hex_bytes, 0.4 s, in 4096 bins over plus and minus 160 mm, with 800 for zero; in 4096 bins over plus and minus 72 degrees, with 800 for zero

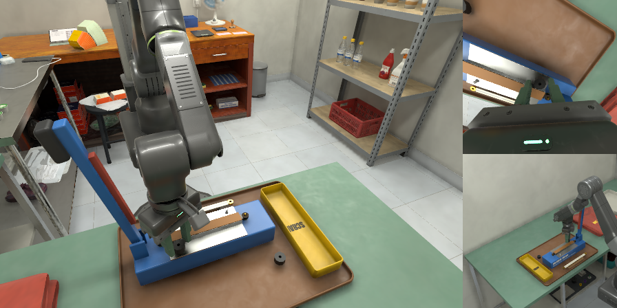R -115 478 336, 0 100 0, -64 0 -77, 34. Base. Camera 573, 0 59 80, 100 1 0

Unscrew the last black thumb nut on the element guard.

7FF7FE7FB801800948B02800800800
